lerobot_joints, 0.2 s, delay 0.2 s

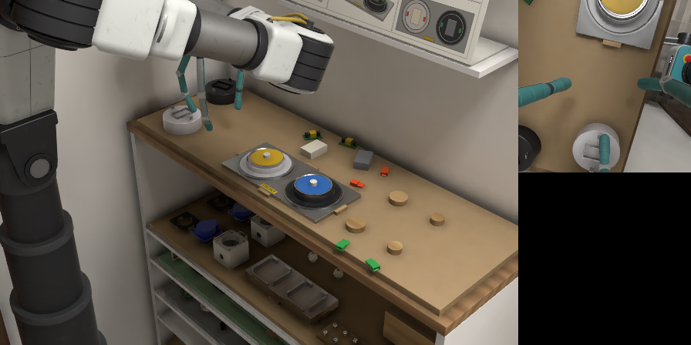R joints 64 13 -87 107 60 -99 -69, 463 84 947, 7 -6 -100, -95 30 -9, 96, tips 0 -55 199, 47 27 199, -47 27 200. Torso joints 497. Base. Camera -375 -1000 1688, 56 63 -55, 74 -67 -2
{"j1.pos": 63.5, "j2.pos": 12.6, "j3.pos": -87.0, "j4.pos": 107.5, "j5.pos": 60.3, "j6.pos": -98.8, "j7.pos": -69.5, "grip.pos": 55, "thumb_x.pos": 0.0, "thumb_y.pos": -55.0, "thumb_z.pos": 199.1, "index_x.pos": 46.9, "index_y.pos": 27.4, "index_z.pos": 199.1, "middle_x.pos": -47.0, "middle_y.pos": 27.0, "middle_z.pos": 199.6, "t1.pos": 496.5, "forward.pos": 0.0, "left.pos": 0.0, "turn_left.pos": 0.0}

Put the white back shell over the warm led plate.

{"j1.pos": 64.3, "j2.pos": 0.2, "j3.pos": -86.7, "j4.pos": 93.5, "j5.pos": 64.1, "j6.pos": -95.2, "j7.pos": -78.0, "grip.pos": 55, "thumb_x.pos": 0.0, "thumb_y.pos": -55.1, "thumb_z.pos": 199.0, "index_x.pos": 47.1, "index_y.pos": 27.7, "index_z.pos": 199.1, "middle_x.pos": -47.2, "middle_y.pos": 27.0, "middle_z.pos": 199.4, "t1.pos": 496.5, "forward.pos": 0.0, "left.pos": 0.0, "turn_left.pos": 0.0}
